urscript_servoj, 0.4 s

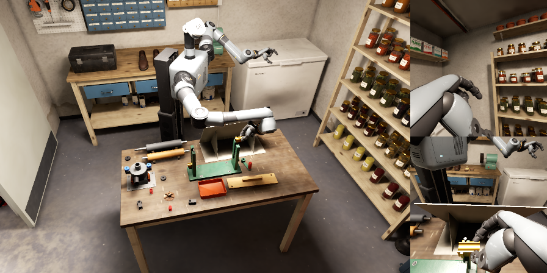R joints 59 67 -53 84 124 -107 -57, 480 -296 255, -48 -22 -85, -24 96 -11, 3, tips 16 35 123, 25 63 124, 6 45 63, -14 43 56. L joints 94 128 -128 127 -22 -54 160, 517 532 380, 80 18 -57, -25 -77 -58, 40, tips 17 -8 123, 27 -85 125, 6 -44 75, -13 -40 67. Torso joints 747. Base. Camera 636 -1461 1288, -23 71 -66, 95 32 1
servoj([1.0344, 1.1702, -0.9297, 1.4688, 2.1638, -1.8733, -1.0004]) # right
rq_move(248) # right
set_thumb([0.016, 0.035, 0.123]) # right
set_index([0.025, 0.063, 0.124]) # right
set_middle([0.006, 0.045, 0.063]) # right
set_ring([-0.014, 0.043, 0.056]) # right
servoj([1.6450, 2.2300, -2.2411, 2.2170, -0.3762, -0.9414, 2.7872]) # left
rq_move(148) # left
set_thumb([0.017, -0.008, 0.123]) # left
set_index([0.027, -0.085, 0.125]) # left
set_middle([0.006, -0.044, 0.075]) # left
set_ring([-0.013, -0.040, 0.067]) # left
set_torso([0.747])
set_base([0.000, 0.000, 0.0000])

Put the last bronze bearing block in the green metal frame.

servoj([1.0188, 1.1649, -0.9342, 1.4641, 2.1418, -1.8502, -1.0069]) # right
rq_move(255) # right
set_thumb([0.023, 0.060, 0.112]) # right
set_index([0.023, 0.039, 0.113]) # right
set_middle([0.006, 0.045, 0.064]) # right
set_ring([-0.013, 0.043, 0.056]) # right
servoj([1.6447, 2.2310, -2.2411, 2.2180, -0.3766, -0.9415, 2.7871]) # left
rq_move(147) # left
set_ring([-0.013, -0.040, 0.066]) # left
set_base([0.000, 0.000, 0.0003])
